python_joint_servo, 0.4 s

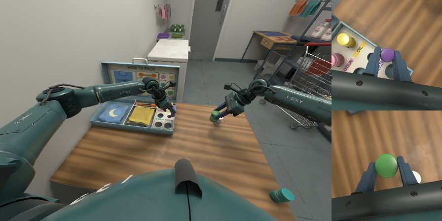R joints 79 48 -90 80 -68 63 -59, 540 -197 132, 5 52 -85, 99 -11 -1, 41. L joints 75 30 -87 84 -94 53 -16, 554 34 118, 21 -49 -85, -92 -39 0, 24. Torso joints 423. Base. Head 8 45. Camera 110 11 553, 70 10 -71, 14 -99 0
right.servo_j([1.387, 0.840, -1.568, 1.397, -1.191, 1.105, -1.038])
right.gripper.move(0.041)
left.servo_j([1.313, 0.521, -1.515, 1.462, -1.640, 0.930, -0.283])
left.gripper.move(0.024)
torso.move(0.423)
base.move(0.000, 0.000, 0.000)
head.move(0.140, 0.785)

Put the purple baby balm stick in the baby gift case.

right.gripper.move(0.037)
left.servo_j([1.287, 0.518, -1.496, 1.356, -1.588, 0.927, -0.412])
left.gripper.move(0.020)
head.move(0.142, 0.785)
